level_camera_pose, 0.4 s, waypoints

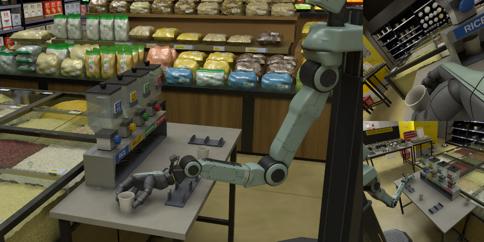R -195 755 1384, -49 41 -77, -84 0 54, 47, tips 19 21 149, 31 88 150, 8 87 150, -13 48 79. Base. Camera 1512, 0 32 95, 100 1 0
R451689596451541423416500554047t500500500i500500500m500500500r500500500 B500500500

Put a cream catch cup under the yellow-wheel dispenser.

R451686596449541425417500556030t501515498i500491499m500492498r500500494
